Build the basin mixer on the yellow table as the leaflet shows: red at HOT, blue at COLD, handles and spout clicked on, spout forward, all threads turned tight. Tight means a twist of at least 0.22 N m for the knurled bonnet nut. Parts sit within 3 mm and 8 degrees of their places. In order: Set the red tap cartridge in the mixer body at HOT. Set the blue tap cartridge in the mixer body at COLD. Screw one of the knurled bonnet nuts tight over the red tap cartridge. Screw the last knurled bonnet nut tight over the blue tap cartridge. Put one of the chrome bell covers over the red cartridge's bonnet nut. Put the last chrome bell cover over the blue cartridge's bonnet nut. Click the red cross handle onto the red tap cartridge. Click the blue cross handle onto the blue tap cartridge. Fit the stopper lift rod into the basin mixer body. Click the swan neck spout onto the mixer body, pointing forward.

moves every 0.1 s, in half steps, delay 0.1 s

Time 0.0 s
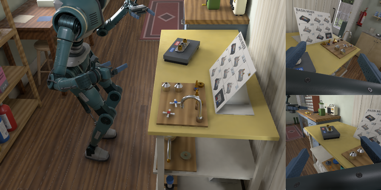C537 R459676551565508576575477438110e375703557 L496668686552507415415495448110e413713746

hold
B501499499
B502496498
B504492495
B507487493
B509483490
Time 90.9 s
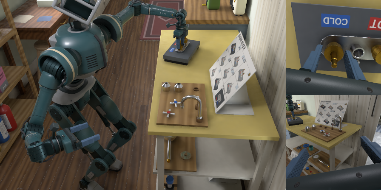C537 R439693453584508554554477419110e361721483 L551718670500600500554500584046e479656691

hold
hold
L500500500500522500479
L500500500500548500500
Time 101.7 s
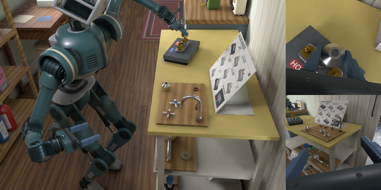C537 R439693453584508554554477419110e361721483 L562697682570571509513500401045e457625691

L512510573500482500500
L508508548500488500500
L504506523
hold
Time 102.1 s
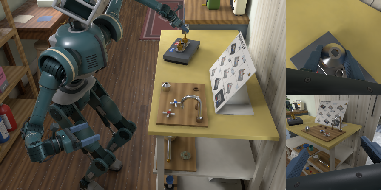C537 R439693453584508554554477419110e361721483 L564699694569571515522500402045e459627691

hold
hold
L499506496
L499514494
L499518496
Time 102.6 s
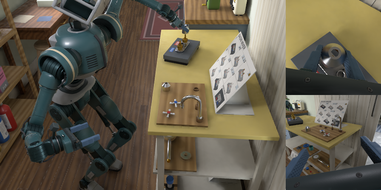C537 R439693453584508554554477419110e361721483 L564700693569571515522500402045e459627691

L500520498
L500532498
L500544500
L500552500
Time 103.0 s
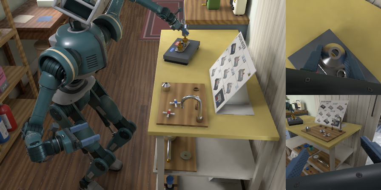C537 R439693453584508554554477419110e361721483 L564706693569571515522500402045e461631693

L500554500
L500550500
L500540498
L498520498
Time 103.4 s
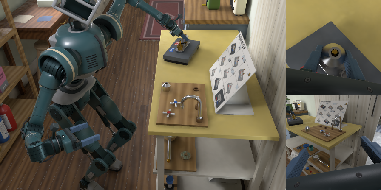C537 R439693453584508554554477419110e361721483 L564716693569571515522500402045e463638694

L498506498
hold
hold
L500502498500500500510
L500502498500500500508
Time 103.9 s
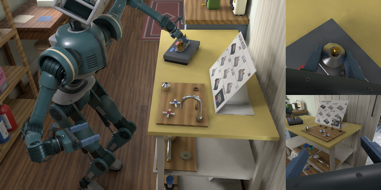C537 R439693453584508554554477419110e361721483 L564718693569571515522500402045e464638695

hold
hold
L498484500500504500500
L498462498500510500500
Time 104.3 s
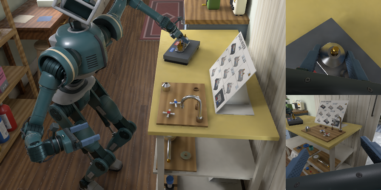C537 R439693453584508554554477419110e361721483 L564717693569571514521500402053e463638694

L495442491500516500500e492436478
L495430483500520500500e496420467
L494426479500520498500e485428469
L488426461500524498500e464460488
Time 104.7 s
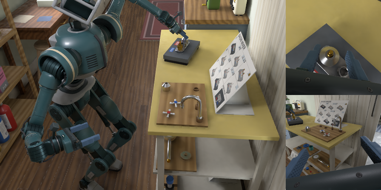C537 R439693453584508553554477419110e361721483 L563703690571571506508500400053e461624689

L478426437500528500517e444488505
L468442413500530500500e446496509
L462466400500530500500
L462490392500532500500
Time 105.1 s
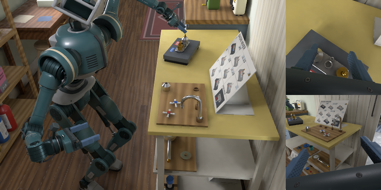C537 R439693453584508553554477419110e361721483 L557691674571570492488500401070e451621689

L460508390500532500500
L458522391498530498500
L458530391498530500500
L459536394498530500500e517512505
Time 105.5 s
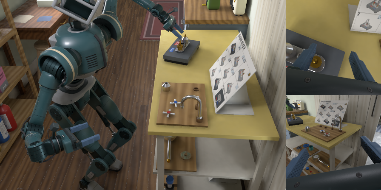C537 R439693453584508554554477419110e361721483 L549694654568570478469500405070e451618688

L461540396500530500500
L461542396498530498500
L459542396498530498500
L459544396500532500500
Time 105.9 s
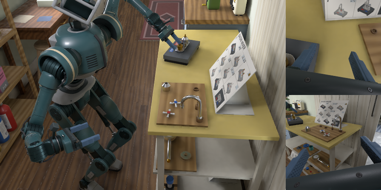C537 R439693453584508554554477419110e361721483 L539703629561569461447500415070e455630693

L458544400500532500500
L458544400500530500500
L459542398498530500500
L457542397498530500500
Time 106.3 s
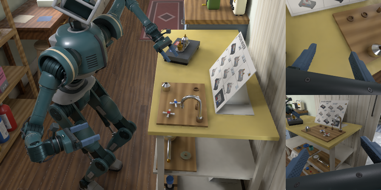C537 R439693453584508554554477419110e361721483 L531711610553569450431500428070e467645695

L457538397500530500500
L456532399500528500500
L460526404500528500500
L465518421498524500500
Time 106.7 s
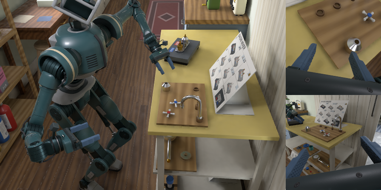C537 R439693453584508554554477419110e361721483 L522718589541568439417500444070e481662690

L475510443500516500500
L487504469500508500500
L494500487
hold
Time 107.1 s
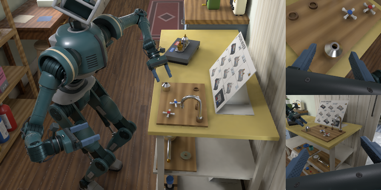C537 R439693453584508554554477419110e361721483 L518720579535568435412500453070e486669687

hold
L502502500
L505512493
L507524485
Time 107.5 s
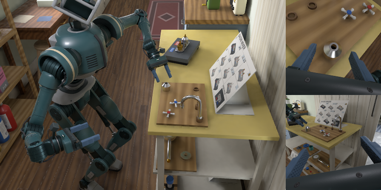C537 R439693453584508554554477419110e361721483 L518721578535568435412500453070e487670686

L510536477
L512542476500500500484
L510536479
L506524487
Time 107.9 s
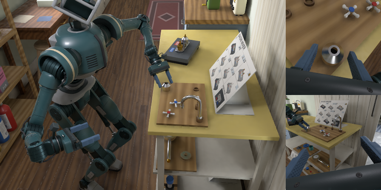C537 R439693453584508554554477419110e361721483 L520729573534568435412500453055e490678682

L503512494
hold
hold
L500500500500500500480
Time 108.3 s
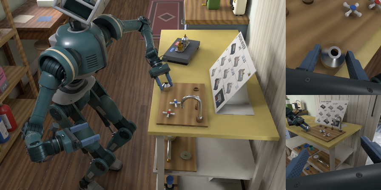C537 R439693453584508554554477419110e361721483 L521730573535568435412500453054e490680681

hold
hold
hold
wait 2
L500494500
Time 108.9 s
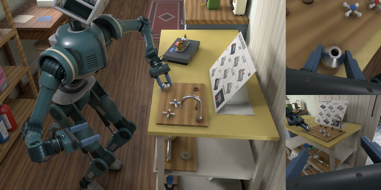C537 R439693453584508554554477419110e361721483 L521730573534568435412500453045e490680681

L503488505500498500500
L511472530500488500500
L522460559500478500500
L531454582500470500500
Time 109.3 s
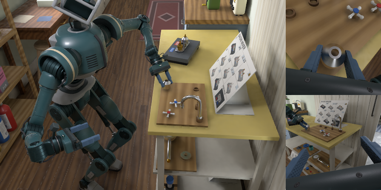C537 R439693453584508554554477419110e361721483 L523725579540568438416500446045e488673685

L532454595498466500500
L534456599500464500500
L535458601500464500500
L535460601500466500500
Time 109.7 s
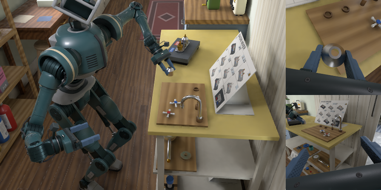C537 R439693453584508554554477419110e361721483 L530716599554568450432500426045e476654693

L535462603500466498500
L535464603500464498500
L535464603500464500500
L535464605500464500500
